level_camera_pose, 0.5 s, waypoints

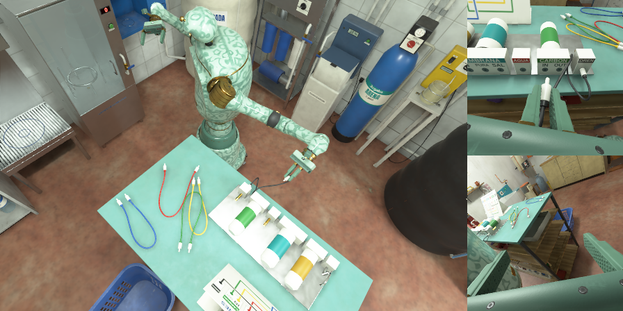R -373 944 1295, -5 31 -95, -95 29 14, 110. L 352 1049 535, -60 55 -58, -61 14 78, 14. Base. Camera 1186, 8 85 52, 100 -9 0
R407736574495531405405529514110 L588762384440555442439514578014 B500500500

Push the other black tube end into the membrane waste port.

L608780374454558433432526569000
